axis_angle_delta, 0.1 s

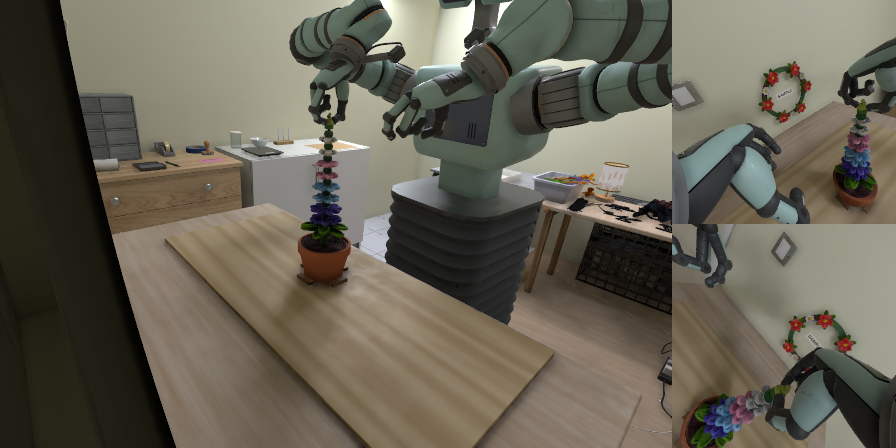R 509 29 1126, 1 0 -100, 99 14 1, 5, tips 15 26 90, 15 50 91, 5 38 53. L 491 198 1129, -7 -50 -87, -99 13 0, 33, tips 13 -8 92, 13 -70 93, 6 -37 62. Camera 901 557 1207, -58 -72 -37, -79 61 5

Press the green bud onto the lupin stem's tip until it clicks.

right position: 0.1 0.0 0.0; rotation: -0.47 0.87 -0.11 0.3; gripper: 0.0; thumb: 0.3 1.9 -1.1; index: 0.4 -1.7 -1.1; middle: 0.0 0.0 0.0
left position: 0.1 0.0 0.0; gripper: 3.3; thumb: 0.0 0.0 0.0; index: 0.0 0.1 0.0; middle: 0.0 0.0 0.0
